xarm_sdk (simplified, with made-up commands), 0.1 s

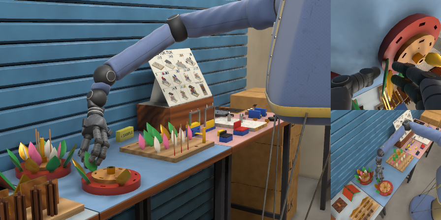R 771 -46 43, -11 67 -73, -78 40 48, 22, tips 0 -23 176, 15 21 178, -15 22 178. Base. Camera 274 1370 503, 16 -97 -19, -99 -16 -1
arm.set_servo_cartesian([771.4, -46.4, 43.2, 146.6, 28.6, -134.8])
arm.set_gripper_position(124)
arm.move_thumb(0.0, -23.0, 176.4)
arm.move_index(15.2, 21.5, 177.5)
arm.move_middle(-15.2, 22.0, 177.7)
base.move(0.0, 0.0, 0.0)

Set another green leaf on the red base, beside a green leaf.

arm.set_servo_cartesian([778.5, -50.9, 58.4, 150.9, 29.5, -132.7])
arm.set_gripper_position(127)
arm.move_thumb(0.0, -23.1, 176.3)
arm.move_index(15.2, 21.6, 177.5)
arm.move_middle(-15.2, 22.2, 177.6)
base.move(-0.1, 0.0, 0.0)
